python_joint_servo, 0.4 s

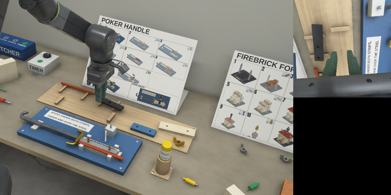R joints 42 48 80 0 53 83, 416 -412 95, -1 0 -100, -82 58 1, 20. Torso joints 471. Base. Camera -494 -298 772, 77 -24 -59, -23 -97 10
arm.servo_j([0.736, 0.834, 1.390, -0.005, 0.921, 1.455])
arm.gripper.move(0.020)
torso.move(0.471)
base.move(0.000, 0.000, 0.000)

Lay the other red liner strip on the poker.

arm.servo_j([0.613, 0.947, 1.175, 0.000, 1.021, 1.573])
